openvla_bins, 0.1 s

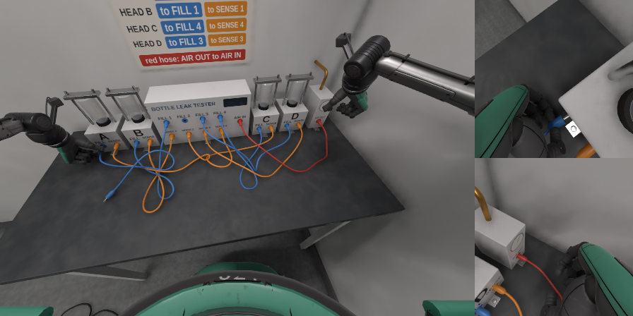R 319 -156 550, -24 38 89, 95 -8 29, 13, tips 17 27 106, 17 67 107, 7 43 74, -10 41 66, -21 39 60. L -515 -15 627, 56 29 78, 82 -33 -47, 2, tips 19 -34 106, 19 -57 107, 6 -46 62, -10 -44 56, -22 -42 51. Base. Head 0 47. Camera 1350, 0 -63 -78

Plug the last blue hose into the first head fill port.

128 128 128 128 128 128 34 128 128 128 128 128 128 128 128 128 128 128 128 128 128 128 128 127 128 128 128 128 0 128 128 128 128 128 128 128 128 128 128 128 128 128 128 128 128 128 128 128 128
